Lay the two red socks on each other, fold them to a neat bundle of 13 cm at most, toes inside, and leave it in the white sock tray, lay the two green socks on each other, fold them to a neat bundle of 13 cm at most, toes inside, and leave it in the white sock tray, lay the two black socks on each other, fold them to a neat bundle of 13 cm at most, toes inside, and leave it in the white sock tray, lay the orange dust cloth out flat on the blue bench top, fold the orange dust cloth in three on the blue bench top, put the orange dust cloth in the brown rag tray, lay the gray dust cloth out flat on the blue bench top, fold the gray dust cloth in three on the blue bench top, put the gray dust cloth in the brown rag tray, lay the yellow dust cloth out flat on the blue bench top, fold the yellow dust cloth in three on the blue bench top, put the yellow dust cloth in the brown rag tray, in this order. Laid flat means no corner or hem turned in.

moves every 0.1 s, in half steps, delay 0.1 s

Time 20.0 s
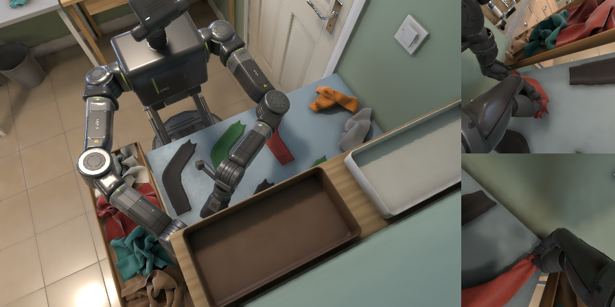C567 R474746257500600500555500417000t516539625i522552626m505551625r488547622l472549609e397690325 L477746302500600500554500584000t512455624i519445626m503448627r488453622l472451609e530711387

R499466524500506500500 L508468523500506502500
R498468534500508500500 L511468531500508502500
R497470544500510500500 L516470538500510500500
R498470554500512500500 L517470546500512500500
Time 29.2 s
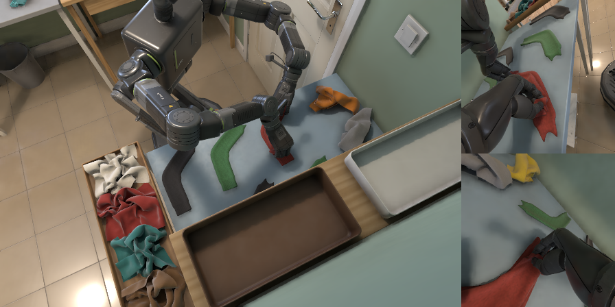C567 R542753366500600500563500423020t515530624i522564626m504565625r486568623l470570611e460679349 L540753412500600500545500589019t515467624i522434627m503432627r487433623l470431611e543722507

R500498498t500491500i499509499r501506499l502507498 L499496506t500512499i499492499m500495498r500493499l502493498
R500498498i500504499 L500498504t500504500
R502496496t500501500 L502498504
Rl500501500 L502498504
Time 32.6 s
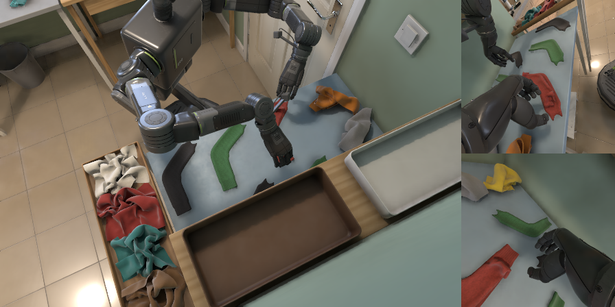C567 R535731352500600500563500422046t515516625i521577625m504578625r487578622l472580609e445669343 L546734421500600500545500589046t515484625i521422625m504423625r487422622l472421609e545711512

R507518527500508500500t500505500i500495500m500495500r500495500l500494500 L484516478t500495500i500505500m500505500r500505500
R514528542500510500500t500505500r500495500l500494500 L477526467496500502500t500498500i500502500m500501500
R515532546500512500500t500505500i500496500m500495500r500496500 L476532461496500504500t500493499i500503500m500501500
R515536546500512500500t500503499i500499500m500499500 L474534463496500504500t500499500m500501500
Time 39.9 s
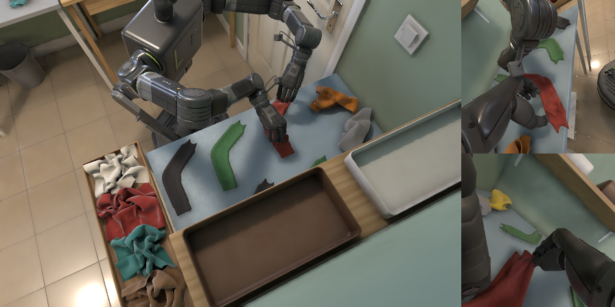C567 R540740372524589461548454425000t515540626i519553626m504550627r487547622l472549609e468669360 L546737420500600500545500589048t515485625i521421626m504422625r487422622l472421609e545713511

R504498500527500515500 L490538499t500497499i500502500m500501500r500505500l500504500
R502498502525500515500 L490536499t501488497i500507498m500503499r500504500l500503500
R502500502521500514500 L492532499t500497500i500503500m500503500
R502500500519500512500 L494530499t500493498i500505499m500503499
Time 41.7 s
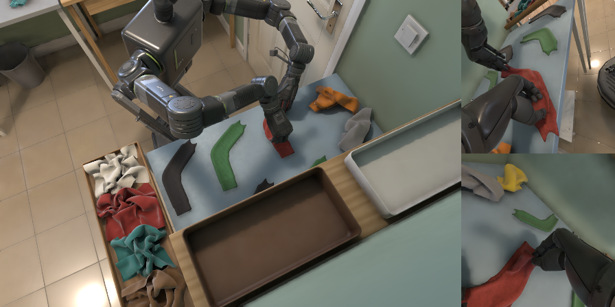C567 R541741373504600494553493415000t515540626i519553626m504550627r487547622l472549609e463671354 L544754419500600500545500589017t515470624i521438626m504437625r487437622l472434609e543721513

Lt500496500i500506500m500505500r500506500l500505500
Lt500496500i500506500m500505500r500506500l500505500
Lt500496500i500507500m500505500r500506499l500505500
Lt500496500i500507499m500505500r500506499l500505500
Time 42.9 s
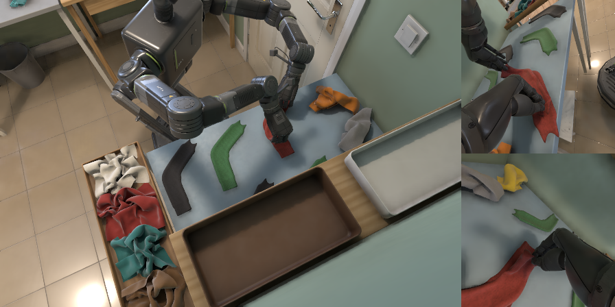C567 R541741373504600494553493415000t515540626i519553626m504550627r487547622l472549609e463671354 L544754419500600500545500589000t515460626i521451625m503451627r488453622l472451609e543721513

Lt504464484i498518492m502511494
hold
hold
hold
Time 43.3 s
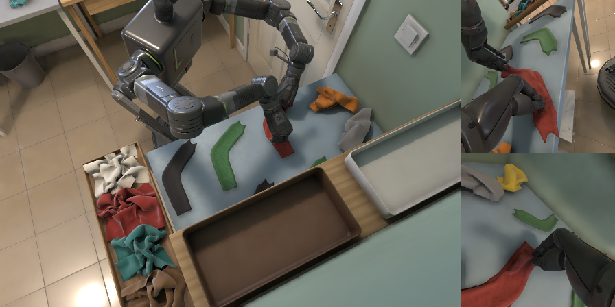C567 R541741373504600494553493415000t515540626i519553626m504550627r487547622l472549609e463671354 L544754419500600500545500589000t515457625i521451625m508450627r488453622l472451609e543721513

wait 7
R498498502 L498490502
R498498504 L500482502
R499498506 L502476504
R499498508 L503476506
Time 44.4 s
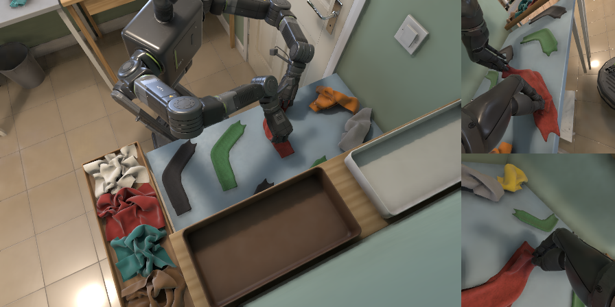C567 R541741374504600494553493415000t515540626i519553626m504550627r487547622l472549609e463671354 L544752419500600500545500589000t515457625i521451625m508450627r488453622l472451609e543720513

R499498510 L503482510
R499498510 L505490513
R499500512 L508498515
R499500512 L510500517
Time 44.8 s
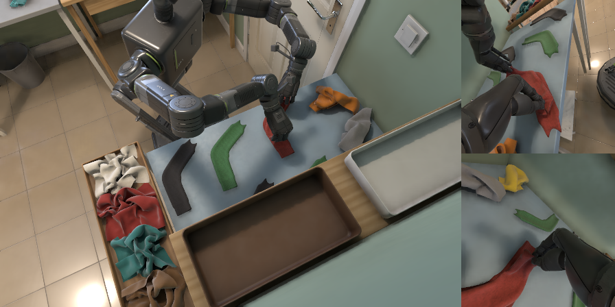C567 R541741375504600494553493416000t515540626i519553626m504550627r487547622l472549609e464671355 L545749421500600500545500589000t515457625i521451625m508450627r488453622l472451609e544719514

R499502512 L512504521
R501502510 L512504521
R499502510 L508504517
R499500508 L507502513e499494512
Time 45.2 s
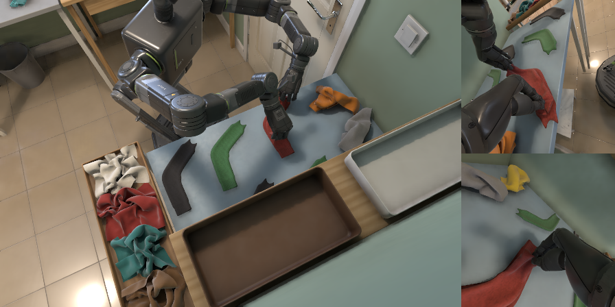C567 R541742378504600494553493415000t515540626i519553626m504550627r487547622l472549609e465671356 L548750425500600500545500589000t515457625i521451625m508450627r488453622l472451609e543720517

hold
L502498502
hold
hold
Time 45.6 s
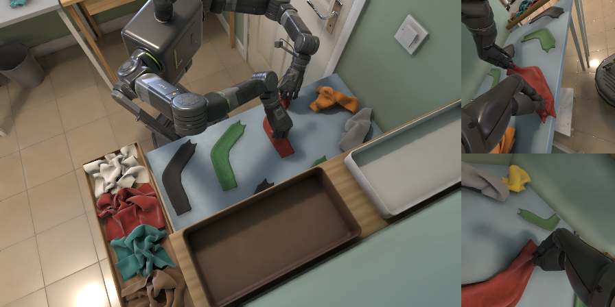C567 R541742379504600494553493415000t515540626i519553626m504550627r487547622l472549609e466671357 L549750426500600500545500589000t515457625i521451625m508450627r488453622l472451609e543719518

hold
hold
hold
L496498500
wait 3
L498500500
L498502500
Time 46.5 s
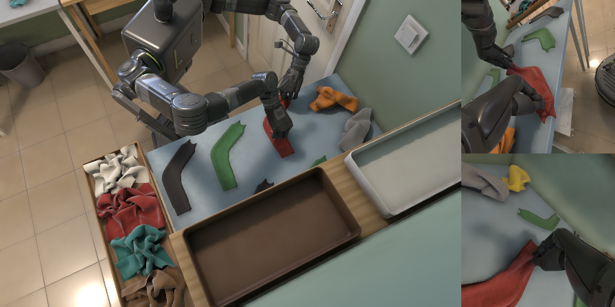C567 R541742378504600494553493416000t515540626i519553626m504550627r487547622l472549609e465671357 L549751426500600500545500589000t515457625i521451625m508450627r488453622l472451609e543719518

L498504500
L498506502
L498506502
L500506502
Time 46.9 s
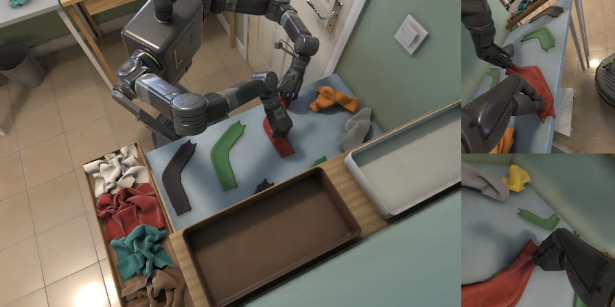C567 R541742378504600494553493415000t515540626i519553626m504550627r487547622l472549609e465671357 L549752426500600500545500589000t515457625i521451625m508450627r488453622l472451609e543720518

hold
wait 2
Lt504467485
Lt502478491i499510495m496506495r499495500l499495501
Lt501499497i500493500m497494498r500491500l499489501
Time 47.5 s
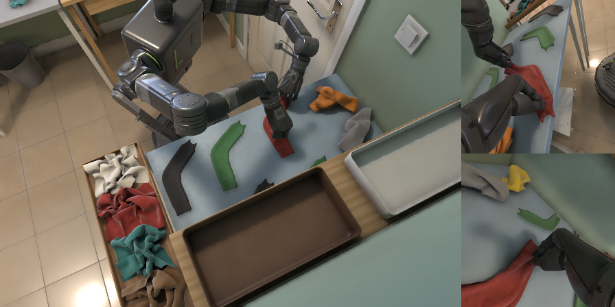C567 R541742378504600494553493415000t515540626i519553626m504550627r487547622l472549609e465671357 L549753426500600500545500589000t515457625i521451625m508450627r488453622l472451609e543720519

Lt500515500i501485500m497485499r499479502l500483500
Lt502514499m499488499r500485500
Lt501517500i500489500m499488499l501493499
Lt500508499m500495499r501497499l501495500
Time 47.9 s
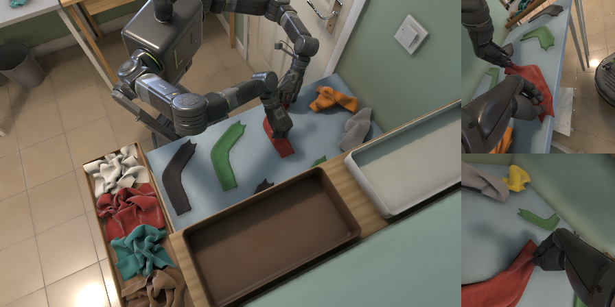C567 R541742378504600494553493415000t515540626i519553626m504550627r487547622l472549609e465671357 L549753426500600500545500589012t515466625i522439625m504438626r487436623l472436610e543720519

Lt499504500m500498500l501497500
Lr500499500
hold
hold
hold
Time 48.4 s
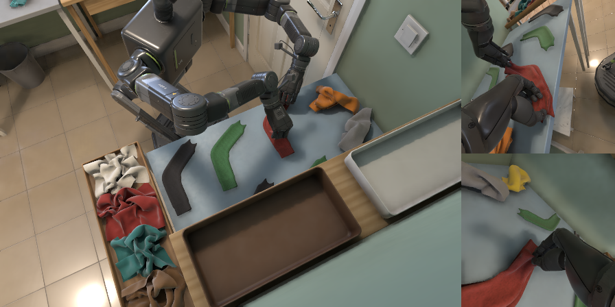C567 R541742378504600494553493416000t515540626i519553626m504550627r487547622l472549609e465671357 L549753426500600500545500589024t515473624i521434625m504433625r487433622l473431609e543720519

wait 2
L498490502t500505500i500493500m500494500r500494500l500494500
L498484502t500507500i500492500m500492500r500492500l500492500
L500474502
L500470504
L499468508500496498500
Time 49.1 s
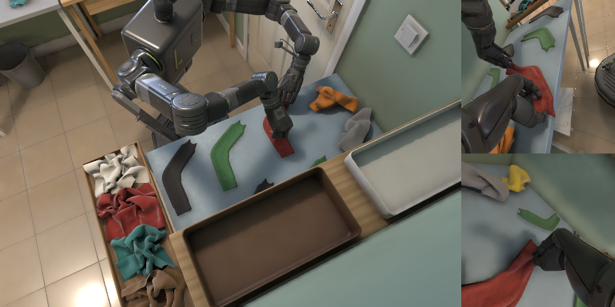C567 R541742378504600494553493415000t515540626i519553626m504550627r487547622l472549609e465671357 L549750426500600500545500589038t515480624i521427625m504426625r487426622l473424609e543719519

L499470512500492498500
L498470518500484500500
L498470522500476500500
L495474526500470500500
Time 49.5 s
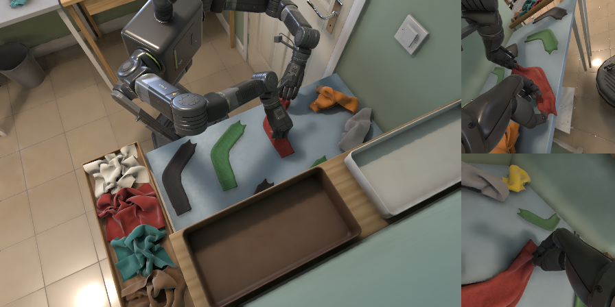C567 R541742378504600494553493415000t515540626i519553626m504550627r487547622l472549609e465671357 L549745429500600500540500591039t515480624i521426625m504426625r487425622l473423609e543717521

L495478528500468500500
L495482524500472500500
L496486518500478500500
L497492510500488500500
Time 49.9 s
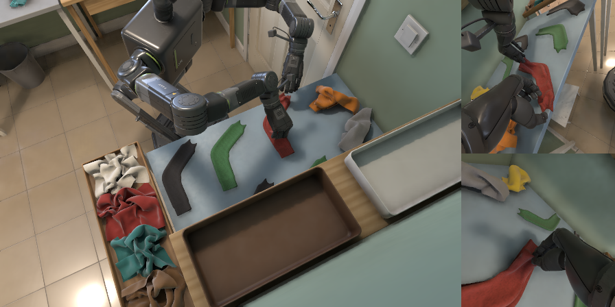C567 R541742379504600494553493416000t515540626i519553626m504550627r487547622l472549609e465671357 L549740434500600500519500598039t515480624i521426625m504426625r487425622l473423609e542714530

hold
hold
hold
R498498496492496495500
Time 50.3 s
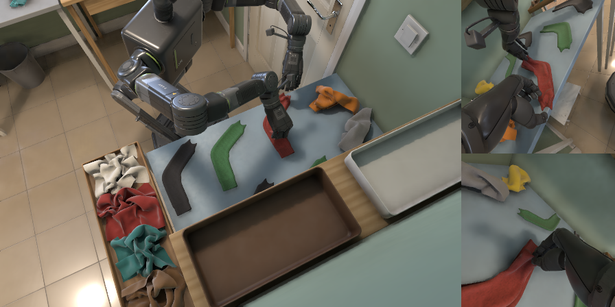C567 R541742378504600494553493415000t515540626i519553626m504550627r487547622l472549609e465671357 L549740435500600500515500599039t515480624i521426625m504426625r487425622l473423609e542714531

R501500492483492490500
R501504488476488483500
R501508488474486481500
R499512492476488481500
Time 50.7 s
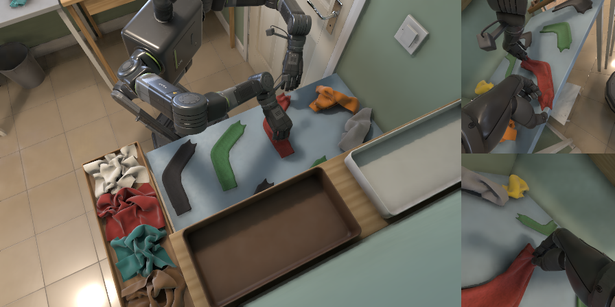C567 R542743376512598483557479420000t515540626i519553626m504550627r487547622l472549609e466671357 L549740435500600500516500599039t515480624i521426625m504426625r487425622l473423609e542714531

R498514496480492484500
R496516498483498486500
R496516500487500491500
R496518502493500493500
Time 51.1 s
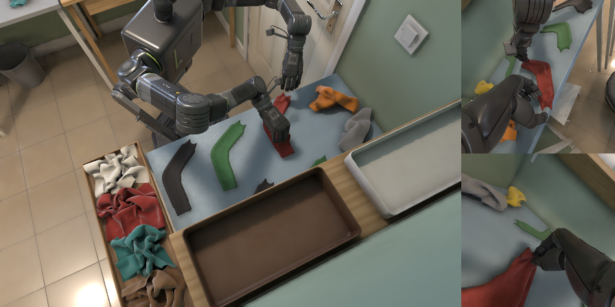C567 R543746375523592470557462427000t515540626i519553626m504550627r487547622l472549609e468673359 L549740435500600500516500599039t515480624i521426625m504426625r487425622l473423609e542714531

R496516504
R493516507502502502500
R493512511507502507500
R493510513513504509500
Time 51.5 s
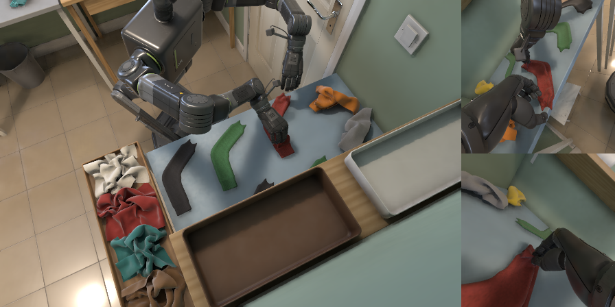C567 R542750376523593470557463427000t515540626i519553626m504550627r487547622l472549609e470675359 L549740435500600500516500599039t515480624i521426625m504426625r487425622l473423609e542714531

R493508513517504512500
R495506510519506514500
R496504504521506514500
R498504500523508514500
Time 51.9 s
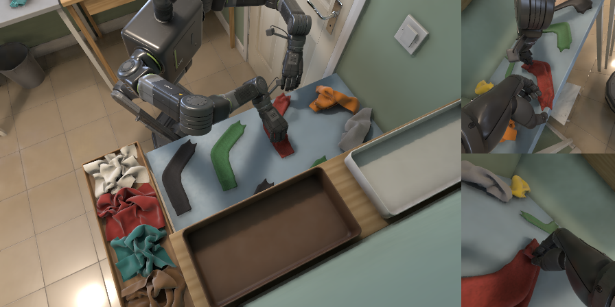C567 R541752379514597479557475422000t515540626i519553626m504550627r487547622l472549609e469675359 L549740435500600500516500599039t515480624i521426625m504426625r487425622l473423609e542714531

R498502498523508514500
R500500500519508512500
R500498500515506510500
R498498500510504505500
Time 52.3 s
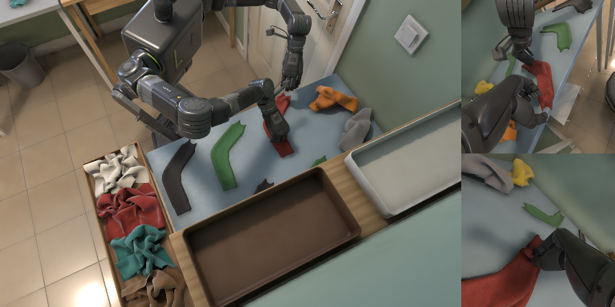C567 R541752379504600494554493416000t515540626i519553626m504550627r487547622l472549609e468677357 L549740435500600500516500599039t515480624i521426625m504426625r487425622l473423609e542714531

hold
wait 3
R498498498
R498500496
hold
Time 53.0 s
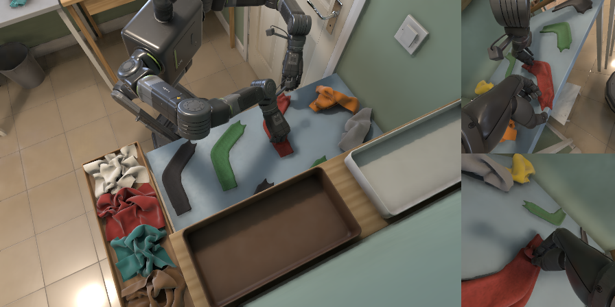C567 R541752379503600496553495415000t515540626i519553626m504550627r487547622l472549609e467677356 L549740435500600500516500599039t515480624i521426625m504426625r487425622l473423609e542714531

hold
R496498500
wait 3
R500498496
R503496492
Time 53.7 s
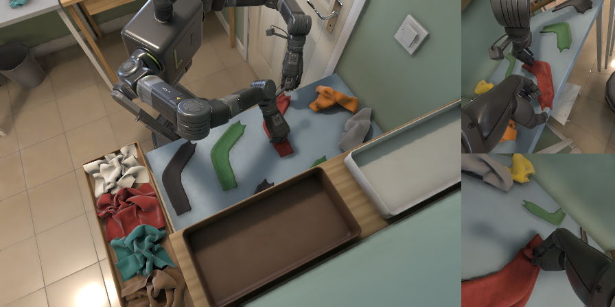C567 R540753379503600496553495415000t515540626i519553626m504550627r487547622l472549609e467677356 L549740435500600500516500599039t515480624i521426625m504426625r487425622l473423609e542714531

R503496488
R503496486e500494502
R504496484e502498502
R506496485
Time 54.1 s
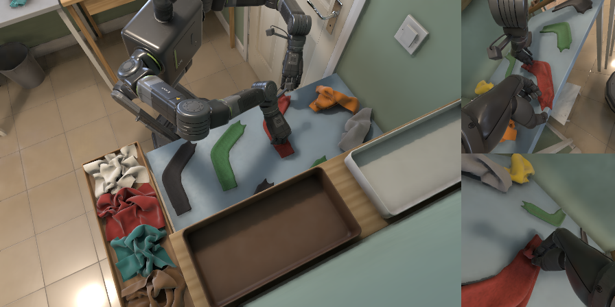C567 R542752376503600496553495415000t515540626i519553626m504550627r487547622l472549609e467676356 L549740435500600500516500599039t515480624i521426625m504426625r487425622l473423609e542714531

R506496485500500500500
R505496487
R503496490
R501496494
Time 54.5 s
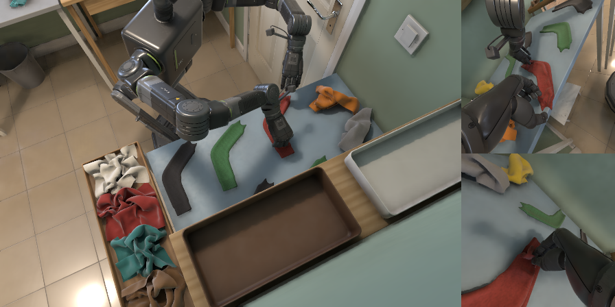C567 R543752374503600496553495415000t515540626i519553626m504550627r487547622l472549609e466677355 L549740435500600500516500599039t515480624i521426625m504426625r487425622l473423609e542714531

hold
R498498498
hold
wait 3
Rt503529487i501485494m501492495r500503500l500502501
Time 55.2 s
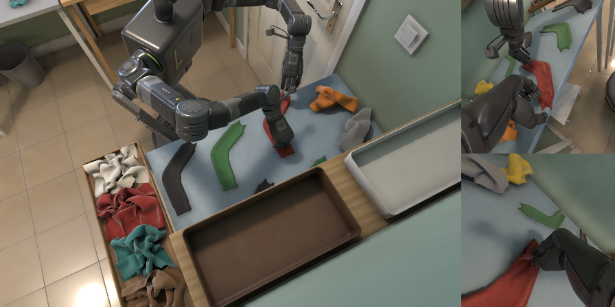C567 R543752373503600496553495415000t515540626i519553626m504550627r487547622l472549609e466677355 L549740435500600500516500599039t515480624i521426625m504426625r487425622l473423609e542714531

Rt502510495i502498498m500505499r500510500l499509501
Rt500490499i501507498m500513499r499519500l499519501
Rt499483500i499515500m500516500r500520500l500522500
Rt499481500i499516500m500514499r500513500l501514499
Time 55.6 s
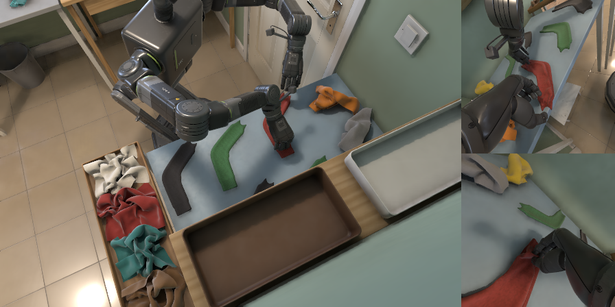C567 R543752373503600496553495415004t516538624i521556625m504557626r487560622l471562610e466677355 L549740435500600500516500599039t515480624i521426625m504426625r487425622l473423609e542714531

Rt499489500i500511500m500510499r501506500
Rt500497499m500505499
Ri500500499m500502500
Rt500501500i500499500
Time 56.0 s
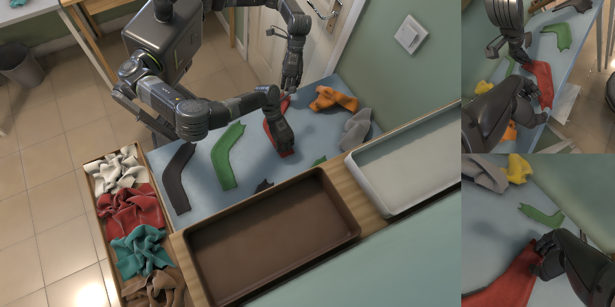C567 R543752373503600496553495415031t515524624i521569625m504570625r488569622l472572609e466677355 L549740435500600500516500599039t515480624i521426625m504426625r487425622l473423609e542714531

hold
Rt500504500r500496500l500496500
Rt501508499i500498500m500498500
Rt500507499r500496500l500496500
Rt500503500r500497500l501497500
Rt499494501i500502500m500501500r500504500l501504500
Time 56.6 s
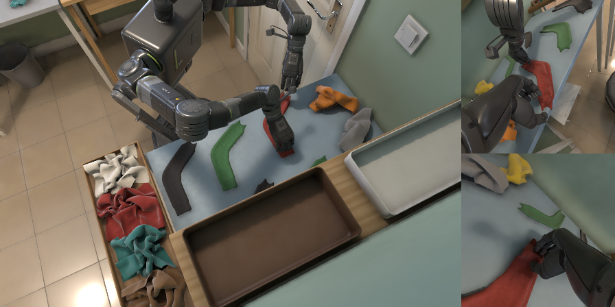C567 R543752373503600496553495415022t515531623i521567625m504568625r488565622l472567609e466677355 L549740435500600500516500599039t515480624i521426625m504426625r487425622l473423609e542714531

hold
hold
hold
hold
R498490500
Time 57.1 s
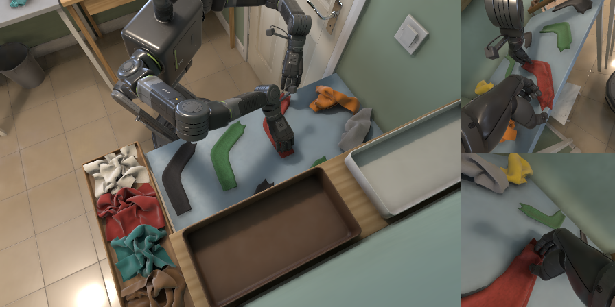C567 R543752373503600496553495415030t515525624i521570625m504569625r488570622l473572609e466677355 L549740435500600500516500599039t515480624i521426625m504426625r487425622l473423609e542714531

R498482500
R498474500
R498470498
R496468498
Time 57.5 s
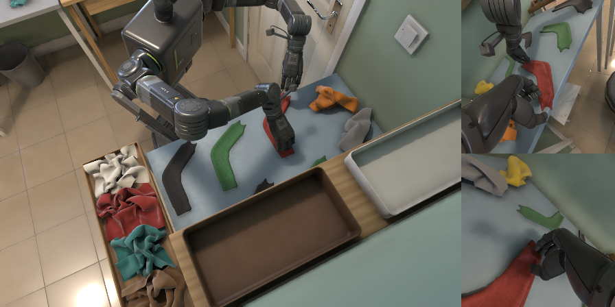C567 R543749373503600495553495415030t515524624i521570625m504569625r488570622l473572609e466676355 L549740435500600500516500599039t515480624i521426625m504426625r487425622l473423609e542714531

R494468495
R491468491502498500500
R488468485502498502500
R480468478502496502500
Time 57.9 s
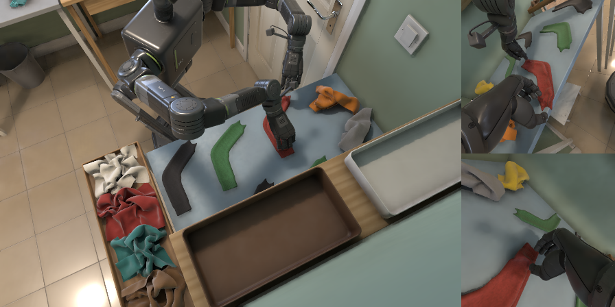C567 R542742371502600496554496416030t515524624i521570625m504569625r488570622l473572609e462672354 L549740435500600500516500599039t515480624i521426625m504426625r487425622l473423609e542714531

R475468471504494502500
R473472469504492502500
R473474469504494502500
R477480473504494502500
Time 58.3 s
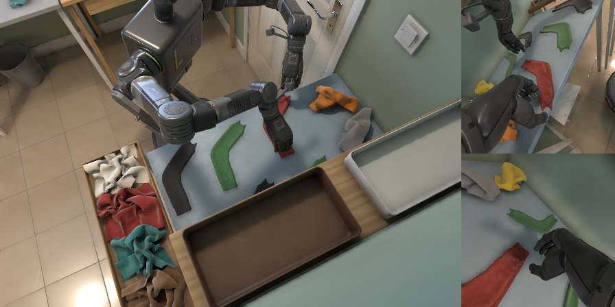C567 R538737366501600498557498418030t515524624i521570625m504569625r488570622l473572609e457670350 L549740435500600500516500599039t515480624i521426625m504426625r487425622l473423609e542714531

R482486480
R489492489
hold
hold
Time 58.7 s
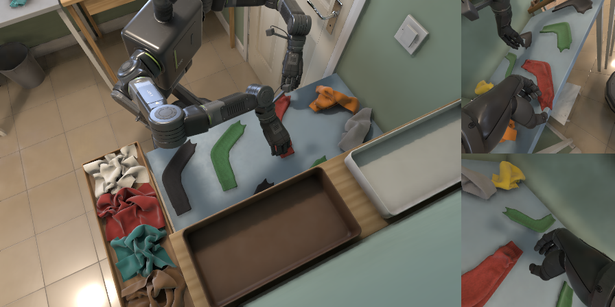C567 R535735363500600500559500419030t515524624i521570625m504569625r488570622l473572609e451670347 L549740435500600500516500599039t515480624i521426625m504426625r487425622l473423609e542714531

hold
hold
hold
R498496502
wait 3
R493496489500498500500 L498502496498506500500t500499500i500502500m500502500r500502500l500502500
R486494476500496500500 L499506492496514500500t501495500m500501500
